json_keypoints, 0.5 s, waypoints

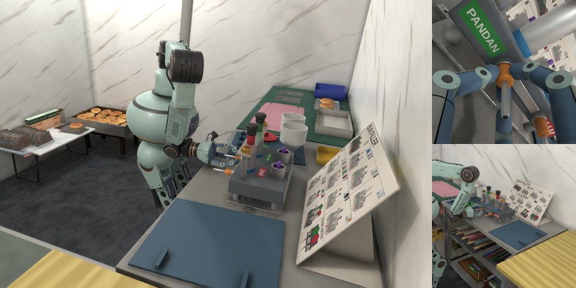R 367 -226 55, 100 1 1, 1 -87 49, 12, tips 0 -14 145, 13 7 145, -12 6 145. Base. Camera 603 -1172 543, -29 86 -41, 94 34 5
{"arm": {"points": [246.7, -226.9, 54.3, 366.6, -211.7, 47.4, 366.8, -239.7, 63.1], "thumb": [0.0, -13.7, 144.8], "index": [13.5, 7.0, 145.1], "middle": [-11.7, 6.3, 145.3]}, "base": [0.0, 0.0, 0.000]}

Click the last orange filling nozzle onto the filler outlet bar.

{"arm": {"points": [246.0, -226.3, 55.9, 366.0, -217.2, 50.4, 366.1, -234.7, 60.1], "thumb": [0.0, -10.8, 143.7], "index": [9.2, 4.5, 142.8], "middle": [-7.3, 3.6, 142.9]}, "base": [-0.6, -0.2, -0.001]}
